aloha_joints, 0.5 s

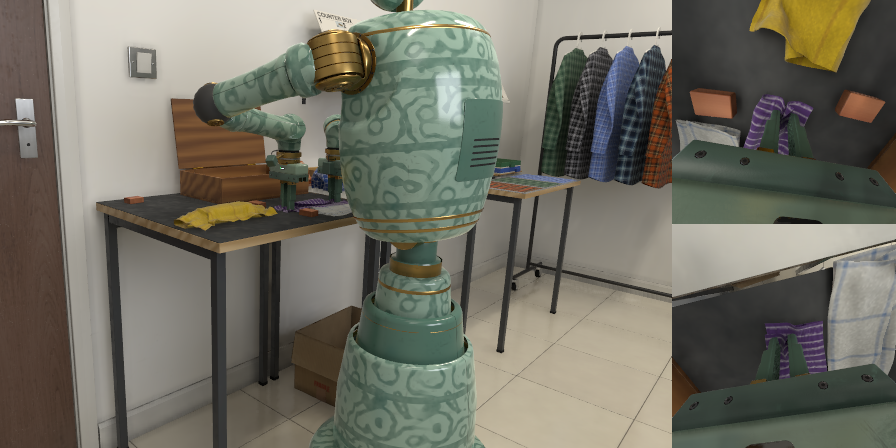R joints 90 39 -110 114 -131 83 145, 406 -157 815, 0 0 -100, -100 0 0, 13. L joints 82 20 -100 104 99 -95 25, 406 42 814, 0 0 -100, 100 0 0, 13. Torso joints 301. Base. Camera -647 1052 1094, 64 -74 -22, -75 -66 4
[1.423, 0.350, -1.738, 1.808, 1.724, -1.655, 0.439, 0.11, 1.567, 0.674, -1.916, 1.987, -2.292, 1.454, 2.536, 0.11, 0.301, 0.000, 0.000, 0.000]

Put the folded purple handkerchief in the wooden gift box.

[1.416, 0.350, -1.739, 1.803, 1.718, -1.649, 0.432, 0.06, 1.562, 0.670, -1.917, 1.979, -2.288, 1.453, 2.531, 0.06, 0.301, 0.000, 0.000, 0.000]
